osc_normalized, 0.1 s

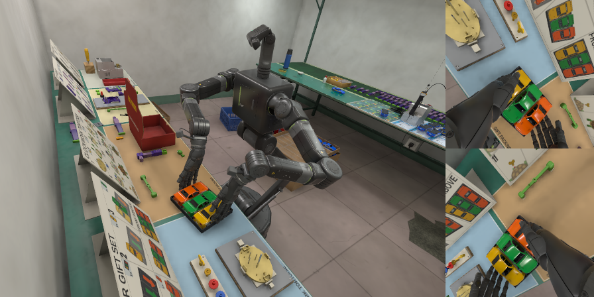R 498 283 99, 0 89 -46, 40 -42 -81, 32, tips 55 104 74, 27 145 95, 4 158 96, -18 149 92, -40 124 84. L 484 344 106, 34 -82 -46, -21 -55 81, 33, tips 55 -104 75, 27 -144 96, 4 -159 95, -19 -150 91, -39 -121 88. Base. Camera 847 877 720, -50 -68 -54, -84 52 12

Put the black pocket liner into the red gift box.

[-0.002, -0.036, 0.093, 0.000, 0.000, 0.000, 0.40, 0.000, 0.000, 0.000, 0.000, -0.004, 0.008, 0.000, 0.000, 0.000, 0.004, -0.003, 0.008, 0.000, 0.000, 0.000, 0.000, -0.036, 0.086, 0.000, 0.000, 0.000, 0.39, 0.000, 0.000, 0.000, 0.000, 0.000, 0.000, 0.002, 0.012, 0.008, 0.000, 0.000, 0.000, 0.000, 0.000, 0.000, 0.000, 0.000, 0.000]
